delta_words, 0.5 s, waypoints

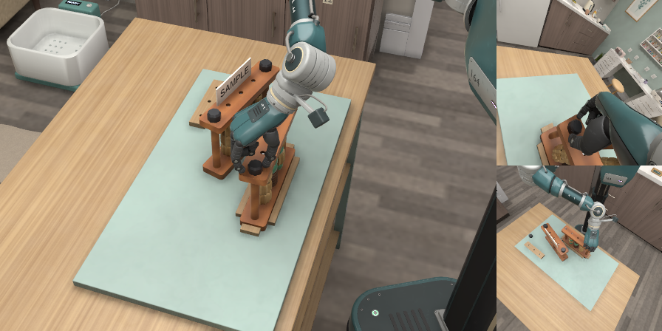R 9 875 843, 0 100 0, -96 0 -29, 19, tips 15 23 125, 15 70 126, 7 43 74, -10 40 66, -21 39 59. Base. Camera 1064, 0 72 69, 100 0 0

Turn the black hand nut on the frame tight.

R up 21 away 1 close 1t500500500i500500500m499500500r500501499l501500500
